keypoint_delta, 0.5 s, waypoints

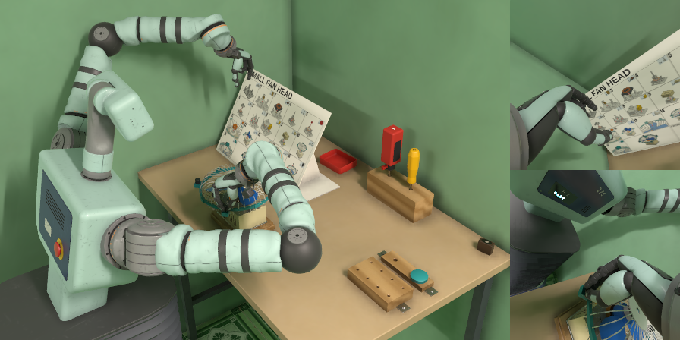R -118 876 1208, -8 99 5, -88 -10 46, 2, tips 11 32 103, 20 42 104, 6 51 106. L -68 695 1584, 0 100 0, -61 0 -79, 28, tips 13 -11 104, 12 -68 105, 5 -37 62. Base. Camera 1006, -3 54 84, 100 5 0

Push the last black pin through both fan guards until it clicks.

R501506501496499501504500497t503519492i498494497m499484491 L501500500496501497502501505t499500500i500500500m500500500 B500500500
